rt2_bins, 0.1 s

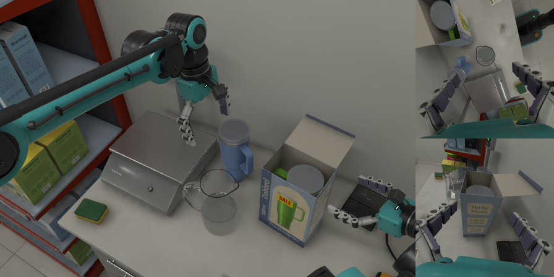R 737 -247 269, 28 90 -34, 95 -30 -2, 116. L 648 85 429, -2 -15 -99, -99 14 0, 116. Camera 134 -275 1073, 55 40 -73, 52 -85 -7

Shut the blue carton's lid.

0 131 127 128 127 128 125 20 128 128 128 128 128 128 1
